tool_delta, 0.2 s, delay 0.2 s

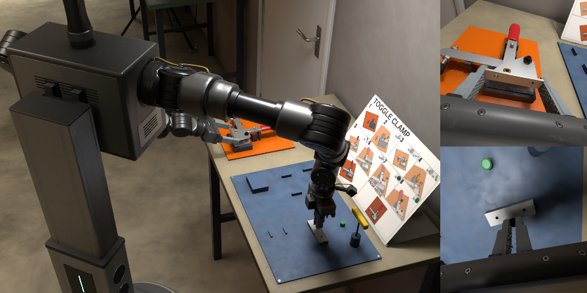R 276 1162 1094, 0 100 0, 19 0 -98, 9. L 22 1163 1554, 88 40 25, 27 0 -96, 85. Camera 2086, -1 62 79, 100 2 0

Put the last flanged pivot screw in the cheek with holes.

R474406477500500491491 L500499500500500500495
